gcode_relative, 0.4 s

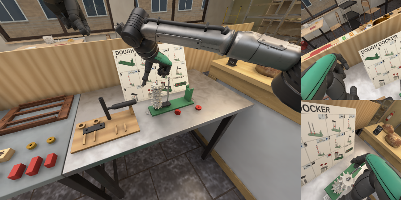R 621 77 197, 11 14 -98, 79 -61 0, 94, tips 16 -9 124, 22 104 125, 5 96 126, -10 40 66, -22 39 60. L 596 293 362, 14 -23 -96, -87 -50 0, 30, tips 15 -16 107, 16 -78 108, 7 -43 74, -10 -40 66, -21 -39 59. Base. Head 10 24. Camera 213 16 418, 75 16 -64, 17 -98 -5

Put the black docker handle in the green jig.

T1 G91 G1 X-1.3 Y2.8 Z1.7 A-0.2 B0.0 C1.3 S96.0
T1 M100 (thumb) -1.3 0.4 0.4
T1 M100 (index) -0.1 -0.2 0.0
T1 M100 (middle) 0.4 2.7 -0.1
T2 G91 G1 X0.0 Y4.2 Z-0.3 A0.0 B0.0 C0.0 S30.2
